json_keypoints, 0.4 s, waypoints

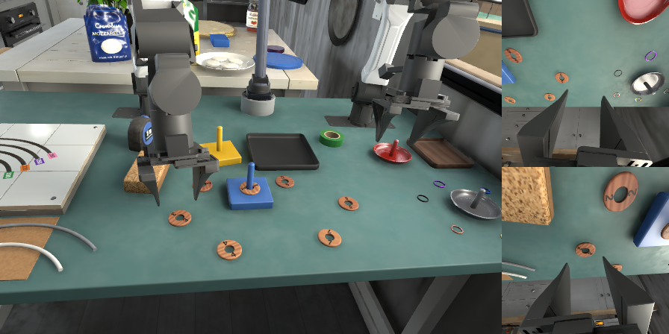R 477 -178 45, 34 10 -93, -27 96 0, 58. L 390 217 124, 23 -4 -97, 19 98 1, 58. Camera 904 -108 391, -83 10 -55, 7 100 7
{"right": {"points": [435.9, -189.9, 157.2, 488.0, -215.7, 45.2, 466.5, -140.7, 45.1]}, "left": {"points": [362.1, 221.7, 240.8, 397.4, 255.5, 124.5, 382.6, 179.2, 123.8]}}

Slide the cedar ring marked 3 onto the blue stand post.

{"right": {"points": [439.8, -188.6, 157.1, 492.1, -213.9, 45.1, 470.6, -138.9, 45.3]}, "left": {"points": [362.2, 223.7, 240.8, 397.6, 257.5, 124.5, 382.7, 181.3, 123.8]}}
